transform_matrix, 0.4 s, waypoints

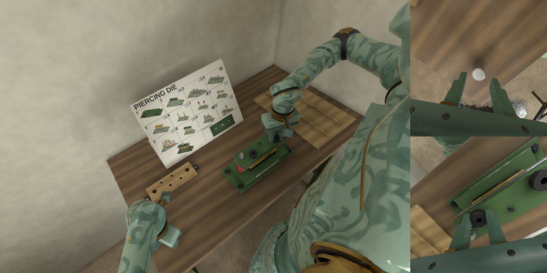R 315 -176 137, 0 0 -100, 61 80 0, 25. L 407 305 73, 0 0 -100, -97 -24 0, 40. Base. Camera 156 298 779, 46 -41 -79, -77 -63 -12
right matrix: -0.795 0.606 0.000 0.315 0.606 0.795 -0.002 -0.176 -0.001 -0.001 -1.000 0.137; gripper: 0.025
left matrix: 0.244 -0.970 -0.001 0.407 -0.970 -0.244 -0.002 0.305 0.002 0.002 -1.000 0.073; gripper: 0.040
base: 0.000 0.000 0.000

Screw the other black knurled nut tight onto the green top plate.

right matrix: -0.062 0.998 -0.001 0.315 0.998 0.062 -0.006 -0.176 -0.006 -0.002 -1.000 0.136; gripper: 0.000
left matrix: 0.244 -0.970 -0.002 0.407 -0.970 -0.244 -0.002 0.305 0.001 0.002 -1.000 0.073
